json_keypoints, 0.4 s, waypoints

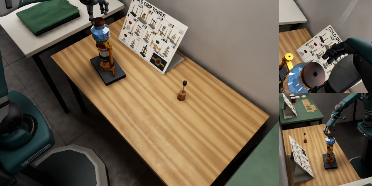R 599 183 369, 1 0 -100, 95 30 1, 71, tips 15 4 124, 24 89 125, 6 90 126. Base. Camera 155 -549 966, 39 41 -82, 72 -69 0
{"arm": {"points": [598.4, 183.4, 489.1, 556.0, 169.6, 368.8, 642.5, 196.8, 369.4], "thumb": [15.2, 3.9, 124.3], "index": [24.4, 89.2, 125.1], "middle": [6.2, 89.8, 125.6]}, "base": [0.0, 0.0, 0.000]}

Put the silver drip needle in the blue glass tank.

{"arm": {"points": [646.5, 43.2, 451.8, 601.7, 40.9, 331.7, 692.1, 45.4, 332.0], "thumb": [15.3, 4.1, 124.4], "index": [24.3, 89.3, 125.1], "middle": [6.1, 90.7, 125.5]}}
